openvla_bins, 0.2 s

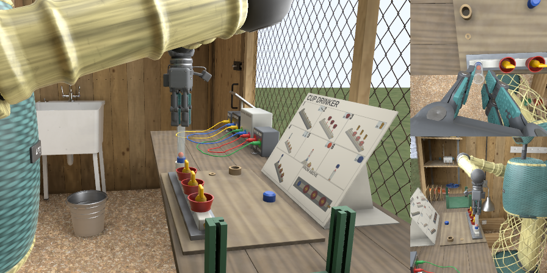R -69 -51 1056, -1 98 21, -12 21 -97, 24. Base. Camera 374, 1 -98 -21

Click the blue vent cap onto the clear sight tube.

137 121 121 128 128 128 105 128 128 128
